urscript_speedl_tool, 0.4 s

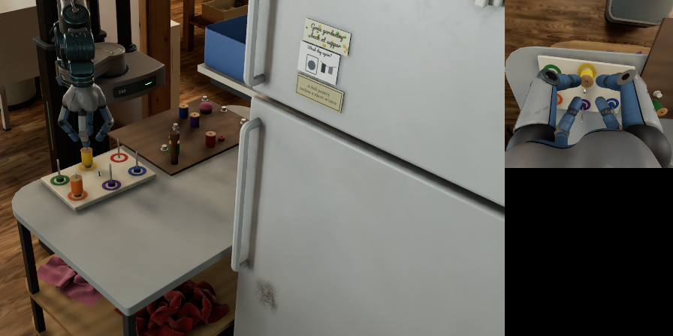R -396 873 1482, 0 100 -1, 99 0 10, 43, tips 0 -31 157, 30 0 157, 0 31 157, -30 0 157. Camera 988, 4 54 84, 100 -7 0

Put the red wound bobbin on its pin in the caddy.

speedl(in_tool([0.065, 0.153, -0.077, 0.00, 0.00, 0.00]), a=5)
rq_move(188)
set_thumb([0.000, 0.000, 0.000])
set_index([0.000, 0.000, 0.000])
set_middle([0.000, 0.000, 0.000])
set_ring([0.003, 0.000, 0.001])
